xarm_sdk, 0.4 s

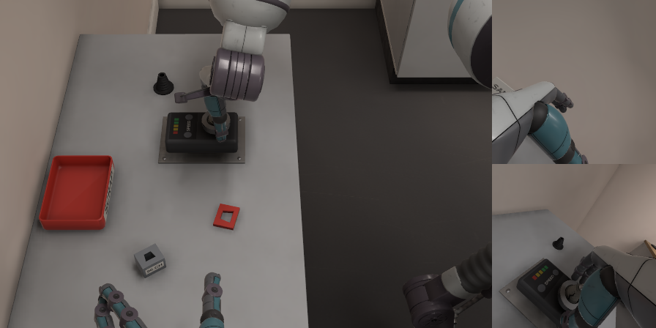R 536 -390 68, 1 0 -100, 1 -100 0, 66, tips 21 15 153, 30 101 155, 5 101 154. L 676 98 272, 15 -99 -6, -96 -13 -25, 119, tips 21 13 152, 30 -130 154, 6 -130 154. Camera 639 527 1050, -11 -62 -78, -98 18 0
right.set_servo_cartesian([535.6, -389.9, 68.0, -179.9, -0.3, 0.6])
right.set_gripper_position(472)
right.move_thumb(21.4, 14.7, 153.1)
right.move_index(30.0, 101.1, 154.5)
right.move_middle(5.4, 101.3, 154.1)
left.set_servo_cartesian([676.2, 98.4, 271.7, -104.5, -75.1, -157.6])
left.set_gripper_position(850)
left.move_thumb(21.4, 13.5, 151.9)
left.move_index(29.9, -129.6, 153.6)
left.move_middle(5.8, -130.1, 154.5)

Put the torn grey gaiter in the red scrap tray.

right.set_servo_cartesian([534.3, -390.5, 67.5, -179.9, -0.2, -40.2])
right.move_thumb(21.6, 15.1, 153.1)
right.move_index(30.0, 100.9, 154.5)
left.set_servo_cartesian([676.9, 98.9, 271.2, -104.5, -75.2, -157.6])
